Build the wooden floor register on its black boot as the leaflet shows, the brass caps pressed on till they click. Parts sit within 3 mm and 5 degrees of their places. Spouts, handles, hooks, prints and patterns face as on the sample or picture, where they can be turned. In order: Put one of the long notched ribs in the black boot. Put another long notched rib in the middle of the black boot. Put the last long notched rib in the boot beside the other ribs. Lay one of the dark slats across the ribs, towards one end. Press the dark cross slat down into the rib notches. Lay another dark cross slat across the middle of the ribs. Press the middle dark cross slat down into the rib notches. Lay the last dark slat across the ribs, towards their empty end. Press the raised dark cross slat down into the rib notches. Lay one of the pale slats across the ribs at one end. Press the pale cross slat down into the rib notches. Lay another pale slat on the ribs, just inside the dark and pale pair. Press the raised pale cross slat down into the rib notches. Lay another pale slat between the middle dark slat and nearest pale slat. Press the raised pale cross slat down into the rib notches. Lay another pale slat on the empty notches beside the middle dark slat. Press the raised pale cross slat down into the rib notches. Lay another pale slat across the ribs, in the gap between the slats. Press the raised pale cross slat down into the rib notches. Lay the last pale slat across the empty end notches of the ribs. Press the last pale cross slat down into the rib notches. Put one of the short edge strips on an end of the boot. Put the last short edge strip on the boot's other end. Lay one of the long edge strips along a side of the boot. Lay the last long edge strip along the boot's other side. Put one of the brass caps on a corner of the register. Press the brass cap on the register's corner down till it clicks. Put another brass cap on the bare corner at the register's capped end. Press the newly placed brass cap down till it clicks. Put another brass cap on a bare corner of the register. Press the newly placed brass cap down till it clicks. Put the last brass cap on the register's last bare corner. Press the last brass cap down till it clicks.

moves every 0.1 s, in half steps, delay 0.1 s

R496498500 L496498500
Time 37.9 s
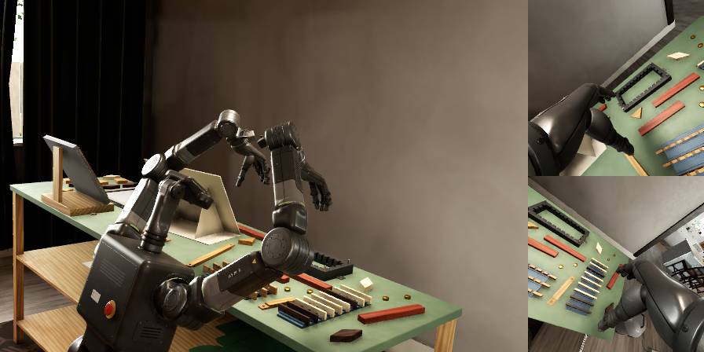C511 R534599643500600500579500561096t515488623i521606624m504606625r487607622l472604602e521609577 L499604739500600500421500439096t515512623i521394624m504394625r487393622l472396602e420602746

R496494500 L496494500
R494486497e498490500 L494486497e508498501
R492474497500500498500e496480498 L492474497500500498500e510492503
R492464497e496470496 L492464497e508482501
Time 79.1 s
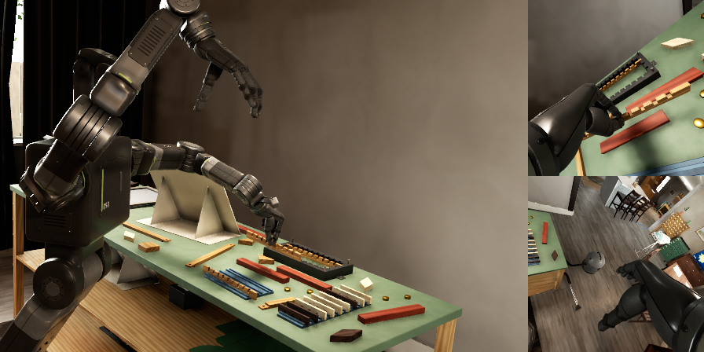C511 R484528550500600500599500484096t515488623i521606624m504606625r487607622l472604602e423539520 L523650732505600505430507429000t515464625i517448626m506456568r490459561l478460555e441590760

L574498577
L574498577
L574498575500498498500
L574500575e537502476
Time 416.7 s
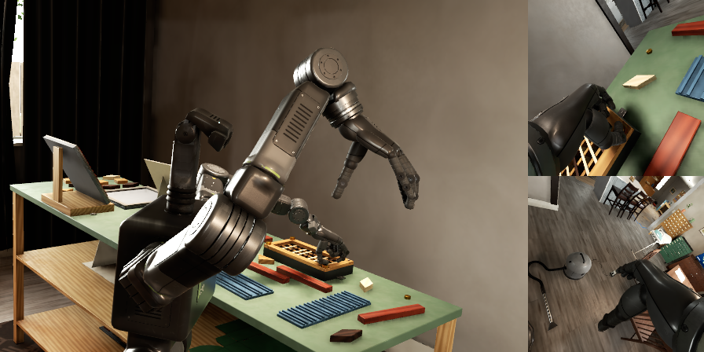C511 R550555493500600500599500485096t515488623i521606624m504606625r487607622l472604602e492567461 L570666728514599503403515478014t518474608i517433608m507457574r490459566l479461559e466600712

L500512500t501505503
L498510498
L498508498t501505502
L498506498
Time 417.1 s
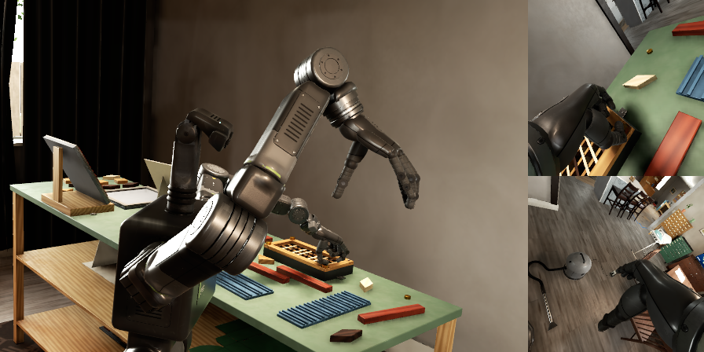C511 R550555493500600500599500485096t515488623i521606624m504606625r487607622l472604602e492567461 L570666728515599503403515478015t518474608i517433608m507457574r490459566l479461559e466600712

L500504500t500505502
L500502498
L498500498t499504501
L498496498
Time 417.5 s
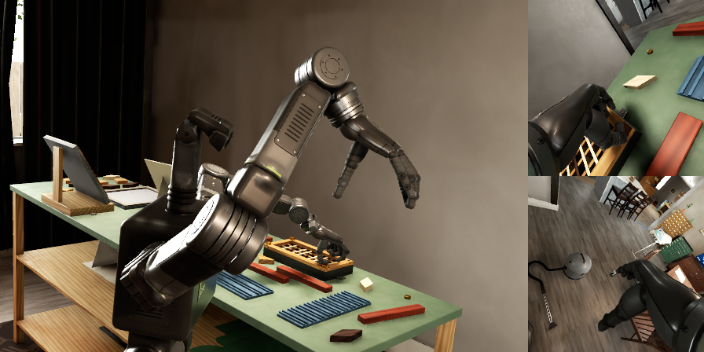C511 R550555493500600500599500485096t515488623i521606624m504606625r487607622l472604602e492567461 L571666728515599503403515478016t518475608i517433608m507457574r490459566l479461559e466600712

L498490498t499503500
L498484498t499501499
L500482498t500497498
R500500496 L500486498t500496498
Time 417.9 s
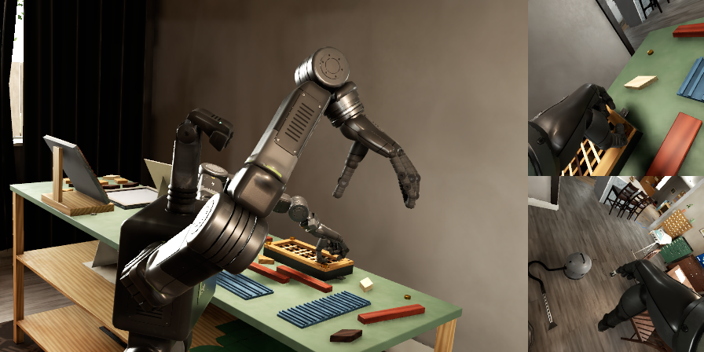C511 R550555494500600500599500485096t515488623i521606624m504606625r487607622l472604602e492567461 L570664728514599503403515478018t517477608i517433608m507457574r490459566l479461559e465600712

L500490498
L500494498
hold
hold
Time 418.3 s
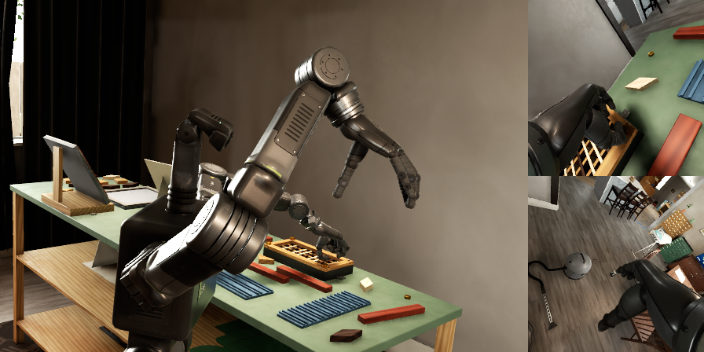C511 R550555493500600500599500485096t515488623i521606624m504606625r487607622l472604602e492567461 L570663728514599503403515478015t517474607i517433608m507457574r490459566l479461559e465599712

hold
hold
hold
L498498498
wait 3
L500510498
L498520496500498502500
L493518493499500506500
L487508492499500510500
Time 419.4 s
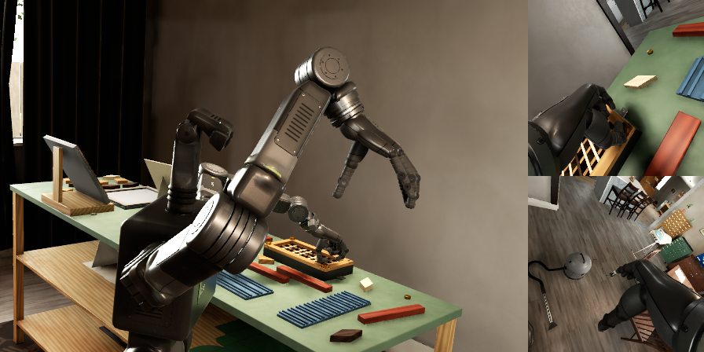C511 R550555494500600500599500485096t515488623i521606624m504606625r487607622l472604602e492567461 L569666727513599502403513478015t517474607i517433608m507457574r490459566l479461559e465599712

L481500494499500512500
L481500494498500514500
L485504494499500512500
L490510497499500508500
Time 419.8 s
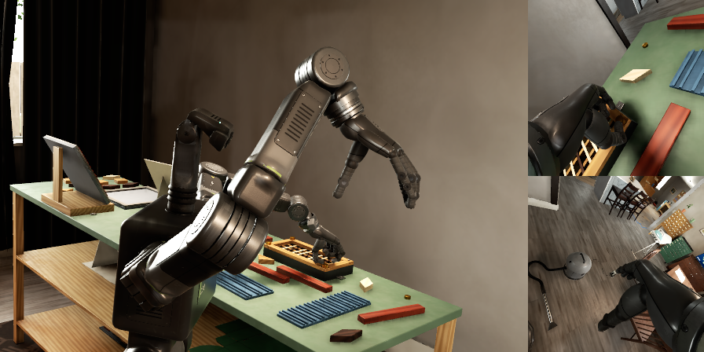C511 R550555493500600500599500485096t515488623i521606624m504606625r487607622l472604602e492567461 L566666727505600501403505478015t517474607i517433608m507457574r490459566l479461559e465599712

L494516497
L498518498
hold
hold
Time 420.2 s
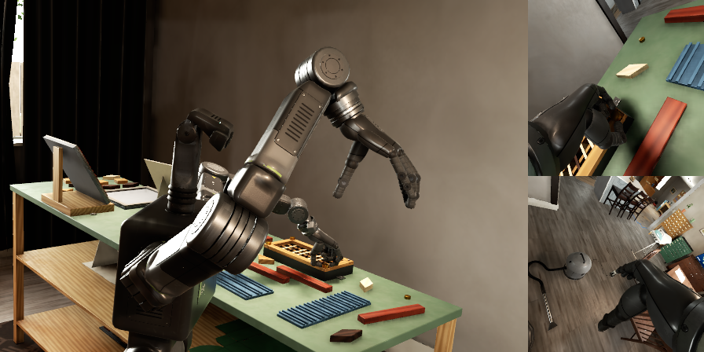C511 R550555494500600500599500485096t515488623i521606624m504606625r487607622l472604602e492567461 L565670726503600501403503478015t517474606i517433608m507457574r490459566l479461559e465599712

hold
Lt500496500i500505500
hold
hold
L500500498t501500500i500501500
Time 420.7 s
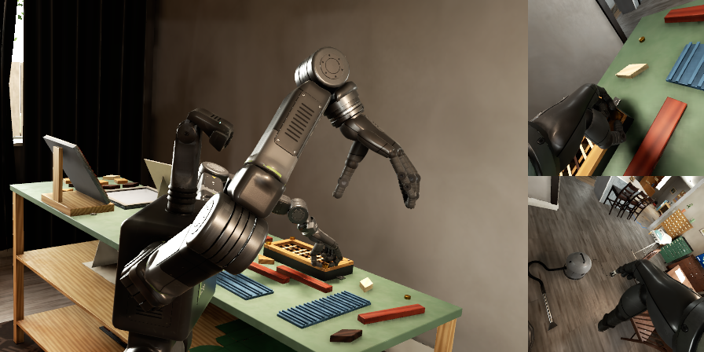C511 R550555493500600500599500485096t515488623i521606624m504606625r487607622l472604602e492567461 L565670727503600501403503478011t518472606i517436608m507457574r490459566l479461559e466599712

Lt500501499i500502499m500500499r500500499l500500499
Lm500500498r500500498l500500498
Lt500499499m500500497
Lt500499500i500502499r500500498
Lm500500498l500500499
hold
Li500502500r500500499
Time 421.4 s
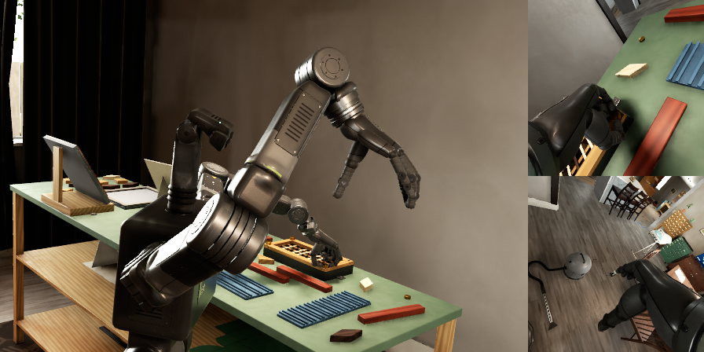C511 R550555493500600500599500485096t515488623i521606624m504606625r487607622l472604602e492567461 L565670726503600501403503478009t517471606i518437607m507457571r490460563l478461557e466599712

L500496498
L500494498
Lt500499500
L500492498
hold
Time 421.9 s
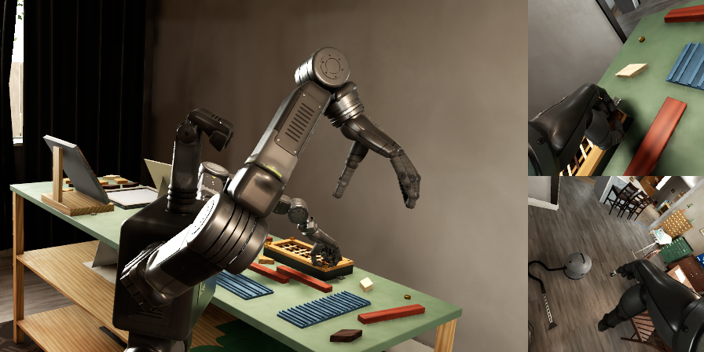C511 R550555494500600500599500485096t515488623i521606624m504606625r487607622l472604602e492567461 L564670726503600501403503478009t517471606i518438607m507457571r490460563l478461557e465599712

Li500502500
hold
Lt500499500
hold
Li500502499
Lt500499500
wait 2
L500488498i500501500
L500478498t500501500i500501500
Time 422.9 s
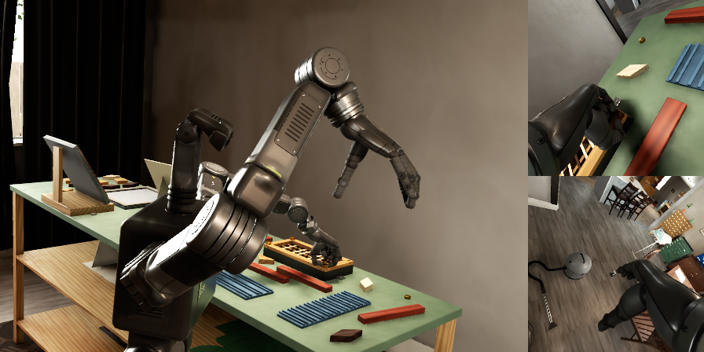C511 R550555493500600500599500485096t515488623i521606624m504606625r487607622l472604602e492567461 L564669726503600501403503478007t518470607i518438608m507457571r490460563l478461557e465599712

L502460498i500499500
L504448496t500503500i500495500m500500501r500500501
L528448485t499507500i499491500m500500502r500500502l500500502
L556460472t499505500m500500503
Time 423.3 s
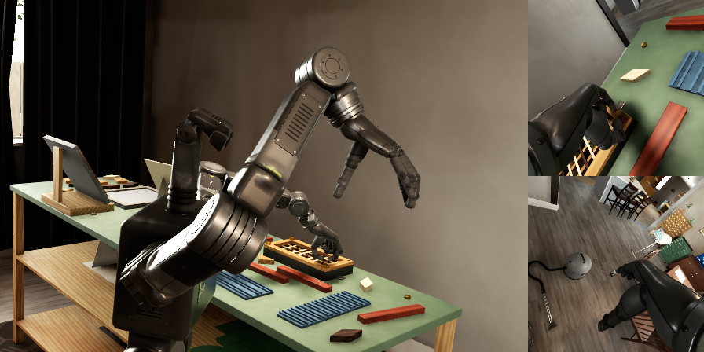C511 R550555494500600500599500485096t515488623i521606624m504606625r487607622l472604602e492567461 L565661726503600501403503478010t517472606i518436608m507457571r490460563l478461557e465598712

L581478461r500500502
L594490456l501500501
L600498453r500500501
L600498455500500500500r500500501
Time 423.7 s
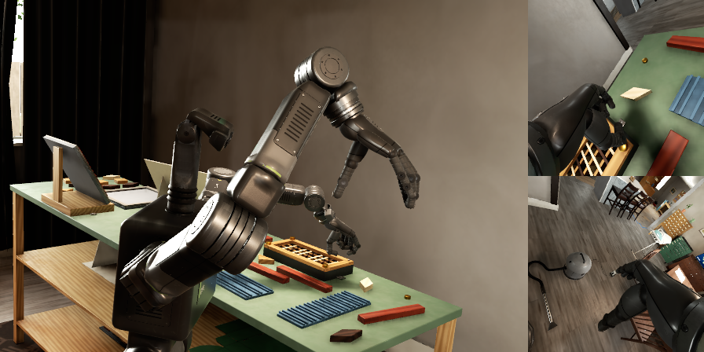C511 R550555494500600500599500485096t515488623i521606624m504606625r487607622l472604602e492567461 L582657719503600501402503478018t517476606i517430608m507457574r490460565l479461559e481605712

L598498455
L598496453m499500501
L596498453e598534467
L596498455e599524459
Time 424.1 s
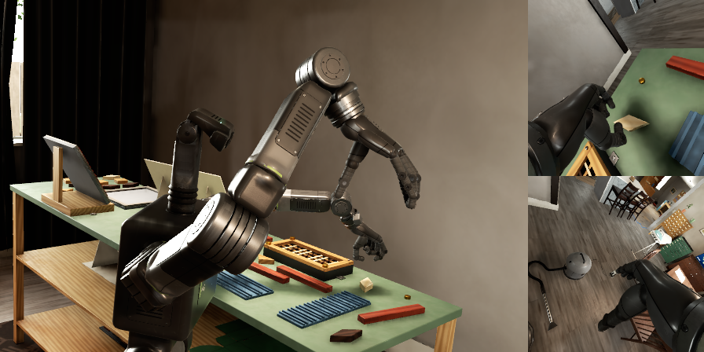C511 R551555494500600500599500485096t515488623i521606624m504606625r487607622l472604602e492567461 L600657711502600500402502478018t517476606i517430608m507457574r490460566l479461559e496613709

L598496455
L594502454
L581520461
L562540469
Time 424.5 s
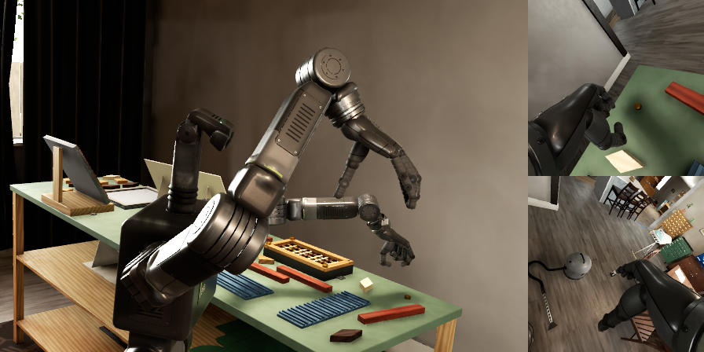C511 R551555493500600500599500485096t515488623i521606624m504606625r487607622l472604602e492566461 L622658701502600500402502478018t517476606i517430608m506457574r490460566l479461559e521619696

L532554484
L511556493
L498544502
L498528500
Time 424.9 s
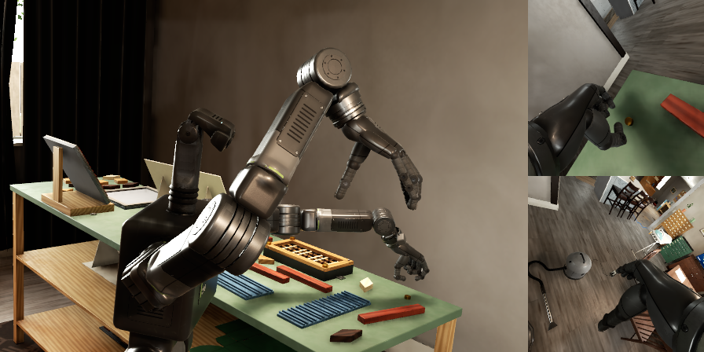C511 R551555493500600500599500485096t515488623i521606624m504606625r487607622l472604602e492566461 L628669698502600501402502478018t517476606i517430608m506457574r490460566l479461559e525623692

L498514498
L500506498
hold
hold
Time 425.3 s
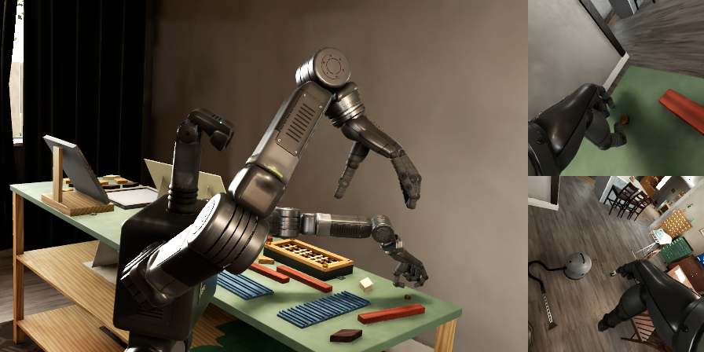C511 R551555493500600500599500485096t515488623i521606624m504606625r487607622l472604602e492566461 L628673698503600501402503478018t517476606i517430608m506457574r490460566l479461559e525624692

L496496498
hold
hold
hold
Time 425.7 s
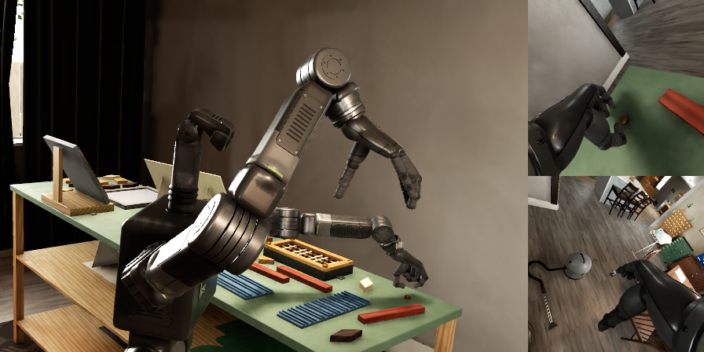C511 R551555493500600500599500485096t515488623i521606624m504606625r487607622l472604602e492566461 L628673698503600501402503478018t517476606i517430608m506457574r490460566l479461559e525624692

hold
hold
L496496500
L496494500
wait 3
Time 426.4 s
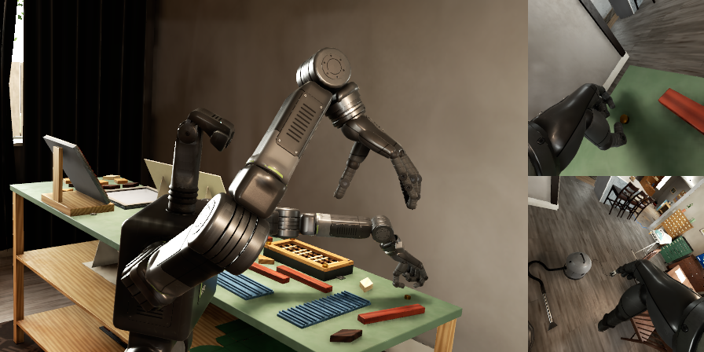C511 R551555493500600500599500485096t515488623i521606624m504606625r487607622l472604602e492566461 L628672698503600501402503478018t517476606i517430608m506457574r490460566l479461559e524624692

L498510500
L498522500
L498532500
L498530500
L498528500
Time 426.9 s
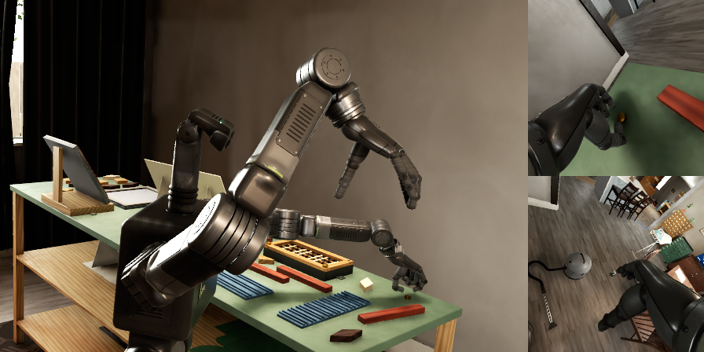C511 R551555493500600500599500485096t515488623i521606624m504606625r487607622l472604602e492566461 L628677698503600501402503478018t517476606i517430608m506457574r490460566l479461559e525626691

L498522500500500500500
L498510500
hold
hold
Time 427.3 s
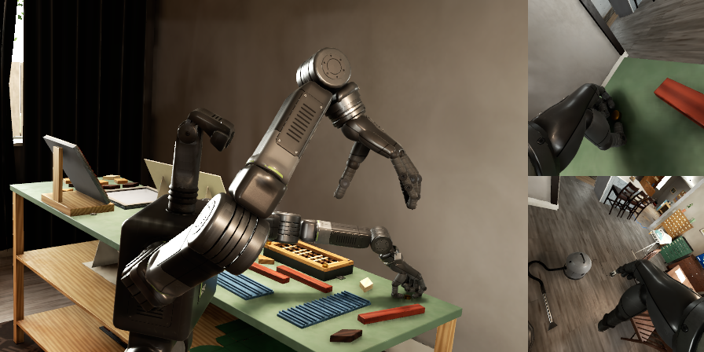C511 R551555493500600500599500485096t515488623i521606624m504606625r487607622l472604602e492566461 L628681698502600501402503478018t517476606i517430608m506457574r490460566l479461559e525627691

hold
Lt501495500i501505500
hold
Li501505500
Li500505500
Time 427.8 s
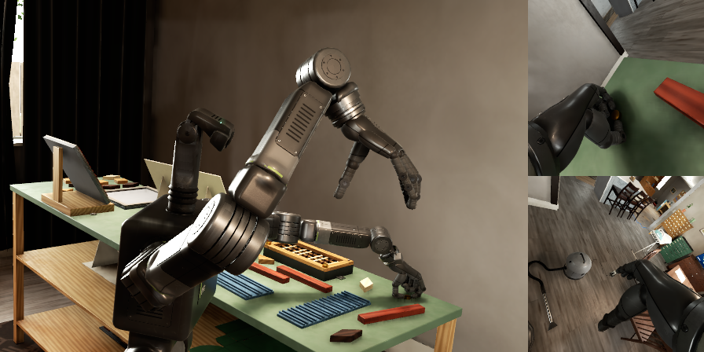C511 R551555493500600500599500485096t515488623i521606624m504606625r487607622l472604602e492567461 L628681698502600501402502478011t517472606i518434608m506457574r490460566l479461559e525627691

Li500505500
Lt500499500i500505500
Lt500497500i500505500
Lt500499499i500502499
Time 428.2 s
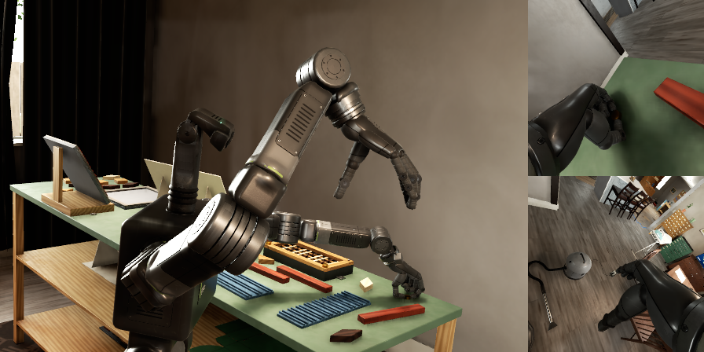C511 R551555493500600500599500485096t515488623i521606624m504606625r487607622l472604602e492566461 L628681698502600501402502478008t517471606i518439608m506457574r490460566l479461559e525627691

Lt500495498i501505497m500499498r500500498l500500499
Lt501491496i502509495m501500497r500500497l500500497
L498498498t501490496i502510495m501500497l501500497
Lt501489496i502512495m500500497r500500497
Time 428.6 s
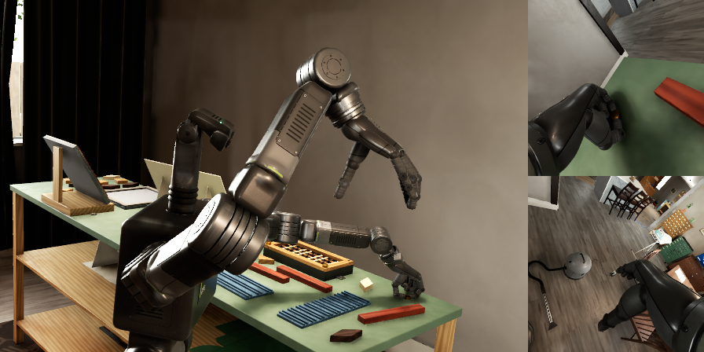C511 R551555493500600500599500485096t515488623i521606624m504606625r487607622l472604602e492566461 L628682698502600501402502478006t518469606i518439607m507457572r490460563l479461557e525627691

Lm500500497r500500497l501499498
Lt501489495m500500497l500500498
Lm500500497r500500497l500500498
L498492500i502512494m500500497l500500498
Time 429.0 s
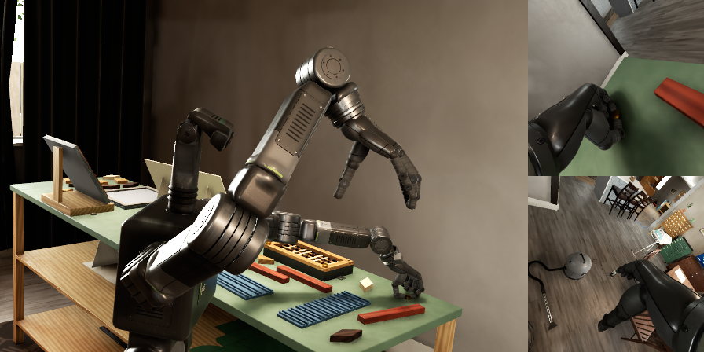C511 R551555493500600500599500485096t515488623i521606624m504606625r487607622l472604602e492566461 L628681698502600501402503478006t518469606i518439608m507457568r490460560l479461554e525627691

L498482500m500500497r500499497l500499498
L498468500
L498458498m500499497r500499498l500499498
L498446498e499476506
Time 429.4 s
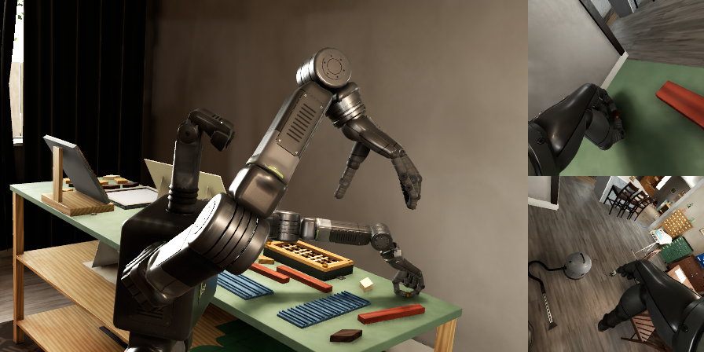C511 R551555493500600500599500485096t515488623i521606624m504606625r487607622l472604602e492566461 L628677698502600501402502478006t518468606i518439608m507456565r490459558l479460552e525626692

L498434498e501470506
L491422507m500499499r499499499l500499499
L480416520
L463428544
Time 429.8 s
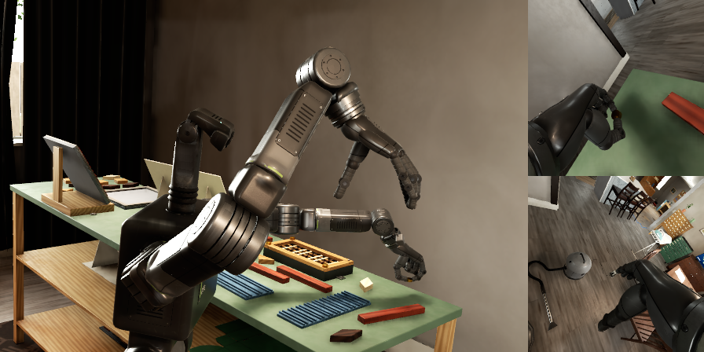C511 R551555493500600500599500485096t515488623i521606624m504606625r487607622l472604602e492566461 L627663700502600501402503478007t518468606i518439608m506455563r490458556l478458551e523620694

L444458564i503512493r500498499
L431484579
L428496580
L430498581
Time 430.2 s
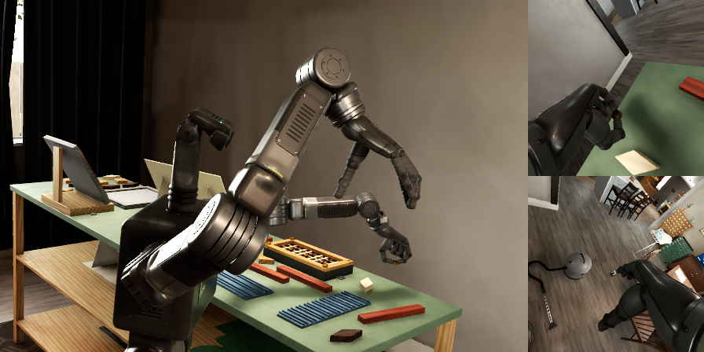C511 R551555494500600500599500485096t515488623i521606624m504606625r487607622l472604602e492566461 L614657715503600501402503478007t518468606i520439608m506455563r490457556l478458551e512617702

L428498582
L428496580
L430496581
L430498583
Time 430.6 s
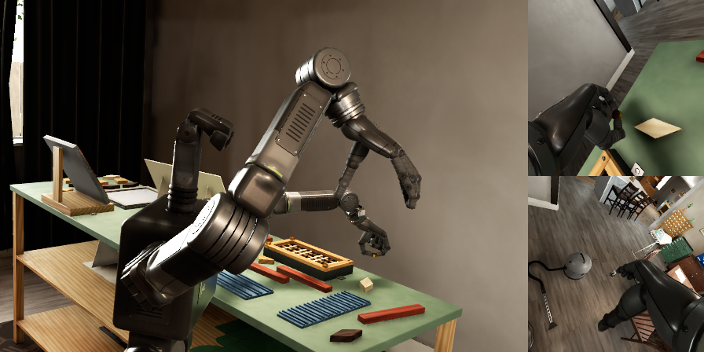C511 R551555493500600500599500485096t515488623i521606624m504606625r487607622l472604602e492566461 L602658730502600501402503478007t518468606i520439608m506455563r490457556l478458551e502615707

L433500579
L442512566
L458528548
L475538527
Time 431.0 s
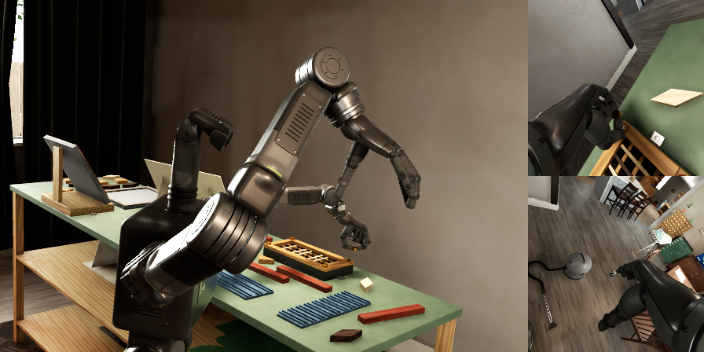C511 R550555494500600500599500485096t515488623i521606624m504606625r487607622l472604602e492567461 L588661746503600501402503478007t518468606i520439608m506455563r490457556l478458551e493612710

L489532511
L496520502
L498510498
hold
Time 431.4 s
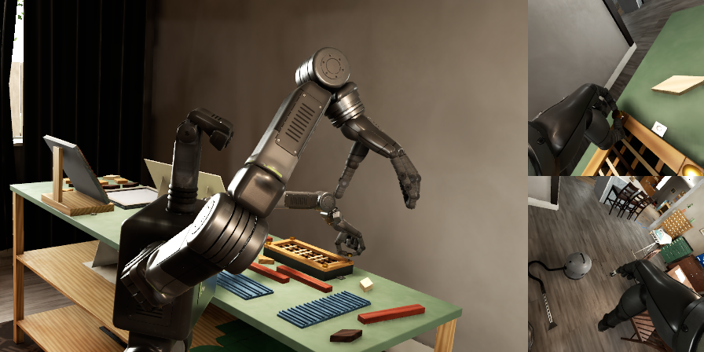C511 R551555493500600500599500485096t515488623i521606624m504606625r487607622l472604602e492567461 L587666748503600501402503478007t518468606i520439608m506455563r490457556l478458551e492612710

L500500498
hold
hold
hold
L500502498
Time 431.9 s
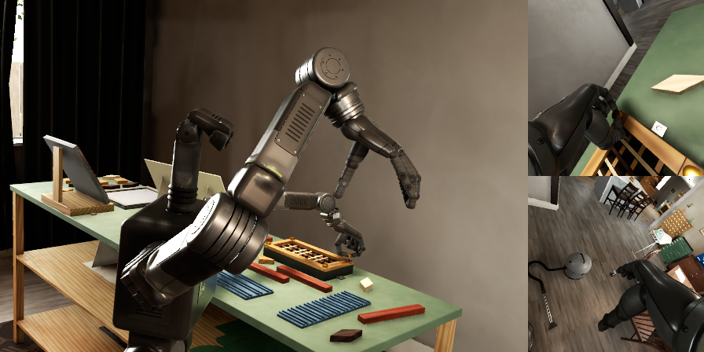C511 R551555493500600500599500485096t515488623i521606624m504606625r487607622l472604602e492567461 L587666748502600501402503478007t518468606i520439608m506455563r490457556l478458551e492612710

L500508498
L500510498t502490495i500513493
L500506498
L500504498
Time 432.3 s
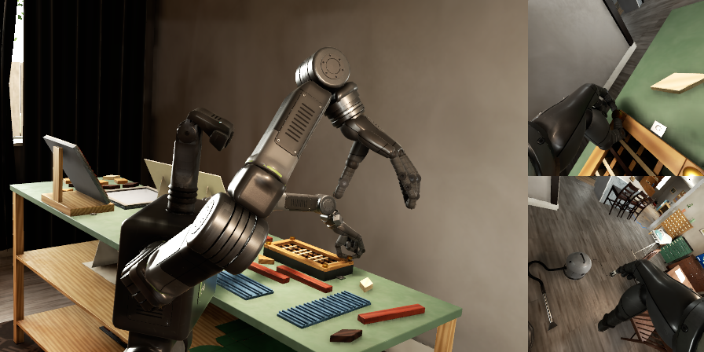C511 R551555493500600500599500485096t515488623i521606624m504606625r487607622l472604602e492567461 L587668748502600501402502478007t519468606i518439608m506455563r490457556l478458551e493613710

L498504498
L498502498
L498502498
hold
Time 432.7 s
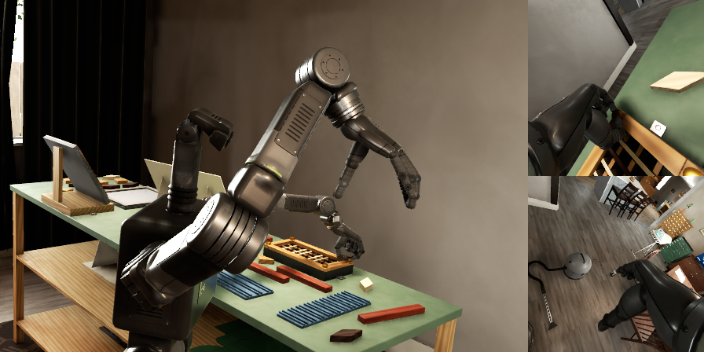C511 R551555493500600500599500485096t515488623i521606624m504606625r487607622l472604602e492567461 L587669748503600501402503478007t519468606i518439608m506455563r490457556l478458551e493613710

L500500498
hold
hold
Lt500495498i501506497
Lt499500500i500501500
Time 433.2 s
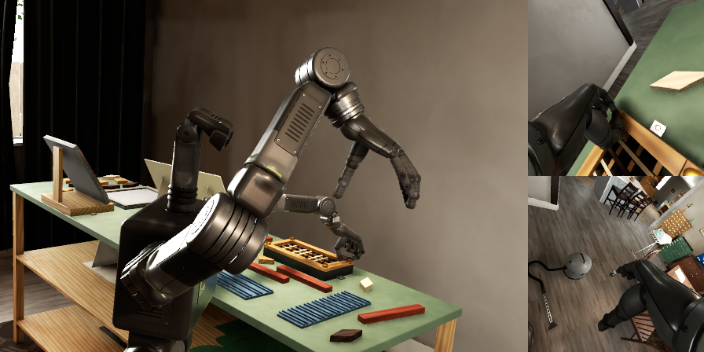C511 R550555493500600500599500485096t515488623i521606624m504606625r487607622l472604602e492567461 L587670748503600501402503478007t519468606i518439608m506455563r490457556l478458551e493613710

Lt500501500i500499500
Lt500502500i500498500
Lt500503500i500498500
Lt500503500i500498500
Lt499505500i499495499m500501504r500502504l500501503
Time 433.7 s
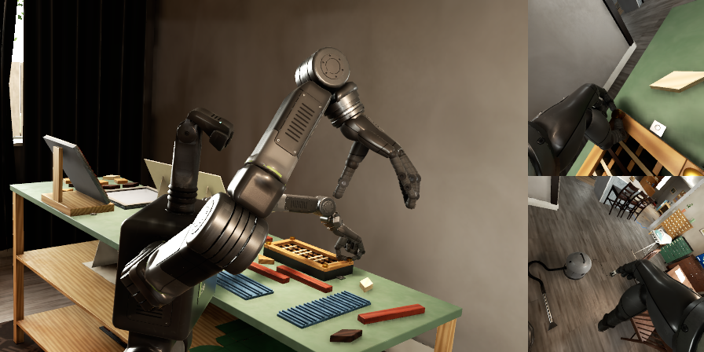C511 R551555493500600500599500485096t515488623i521606624m504606625r487607622l472604602e492567461 L587670748502600501402503478011t519471607i518437608m506455563r490457556l478458551e493613710

Lt498502500m500502507r500501503
Lm500501508r500502507l501502506
Li500499500m500500507r500501504l500501503
Lm500500505r500500504
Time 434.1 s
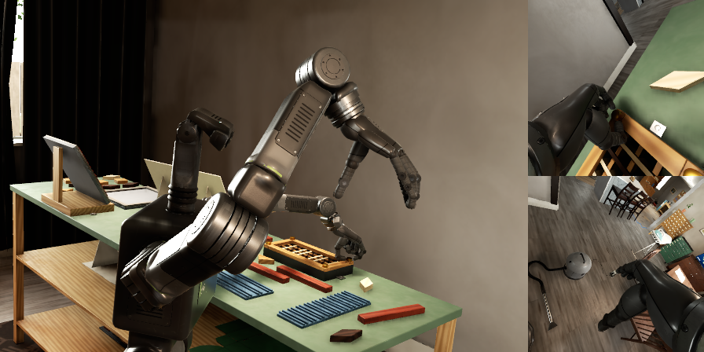C511 R551555493500600500599500485096t515488623i521606624m504606625r487607622l472604602e492567461 L587670748502600501402502478015t517474607i517432607m506457570r490459561l478460555e493613710

Lr500500502l500500502
L498490498r500500502
L500478498r500500502
L504472498500500496500r500500502l501500502
